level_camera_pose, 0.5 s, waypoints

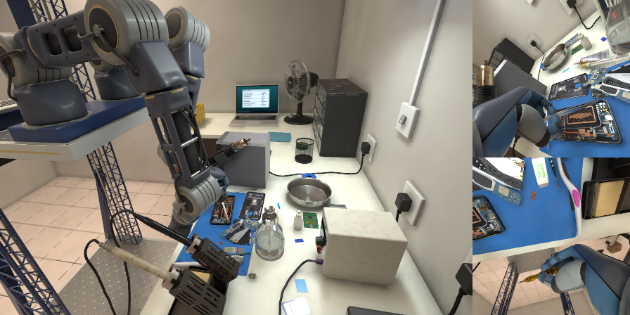R -192 441 501, -45 35 82, -21 85 -48, 0, tips 16 33 103, 21 46 105, 5 45 105, -9 32 50. L -82 445 624, 9 100 1, -87 8 -49, 0, tips 15 -31 90, 17 -43 92, 6 -37 58, -8 -34 51. Camera 516, -3 45 89, 100 6 0
R452610375455535582479585452000t500500500i500500500m500500500r500500500 L479611406509600501413508451000t500500500i500500500m500500500r500500500

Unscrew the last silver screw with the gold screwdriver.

R456603369453550573496581442000t498511496i498493497m500494496 Lt500498499i500502499
